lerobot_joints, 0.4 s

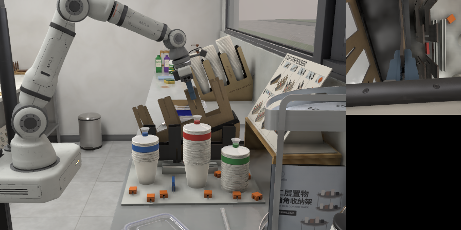R joints -22 20 95 -8 49 24, 610 201 259, 30 1 -95, 5 -100 1, 4. Torso joints 556. Camera 602 -1214 573, -5 96 -26, 100 5 -1
{"j1.pos": -22.4, "j2.pos": 19.5, "j3.pos": 94.9, "j4.pos": -8.2, "j5.pos": 49.3, "j6.pos": 24.1, "grip.pos": 3, "t1.pos": 556.2}

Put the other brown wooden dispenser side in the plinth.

{"j1.pos": -22.3, "j2.pos": 20.2, "j3.pos": 94.5, "j4.pos": -8.6, "j5.pos": 48.6, "j6.pos": 24.4, "grip.pos": 0, "t1.pos": 556.2}
